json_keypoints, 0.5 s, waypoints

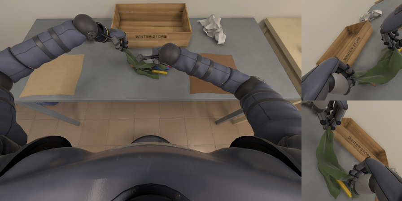R 535 -28 109, 10 2 -100, 98 16 10, 0, tips 16 46 122, 22 57 126, 4 55 124, -12 51 121, -28 53 110. L 590 142 151, 8 -5 -100, -86 51 -9, 0, tips 16 -49 120, 21 -58 126, 4 -50 123, -12 -52 122, -28 -53 110. Base. Head 0 66. Camera 110 0 596, 41 0 -91, 0 -100 0
{"right": {"points": [523.8, -30.2, 228.0, 525.6, -29.5, 107.6, 545.2, -26.3, 109.5], "thumb": [16.4, 46.4, 122.0], "index": [22.2, 57.5, 125.8], "middle": [3.7, 54.6, 123.9], "ring": [-12.3, 51.4, 121.5], "little": [-28.0, 53.1, 109.5]}, "left": {"points": [580.7, 147.6, 270.0, 581.3, 147.2, 149.6, 598.5, 137.0, 151.4], "thumb": [16.0, -48.8, 120.3], "index": [21.2, -58.2, 125.5], "middle": [4.3, -50.5, 122.5], "ring": [-12.3, -51.6, 121.5], "little": [-27.8, -53.4, 109.6]}, "base": [0.0, 0.0, 0.000], "head": [0.001, 1.150]}

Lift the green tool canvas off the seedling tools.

{"right": {"points": [525.8, -32.3, 232.0, 527.6, -31.5, 111.6, 547.2, -28.3, 113.5], "thumb": [17.9, 60.6, 115.7], "index": [20.5, 44.0, 120.7], "middle": [4.2, 51.6, 122.8], "ring": [-12.3, 51.2, 121.3], "little": [-27.9, 54.0, 109.5]}, "left": {"points": [581.0, 147.6, 272.1, 581.3, 147.2, 151.6, 598.5, 137.0, 153.4], "thumb": [17.7, -61.6, 114.1], "index": [19.7, -43.9, 120.4], "middle": [4.4, -49.4, 122.0], "ring": [-12.4, -51.5, 121.6]}, "base": [-0.4, 0.0, 0.000]}
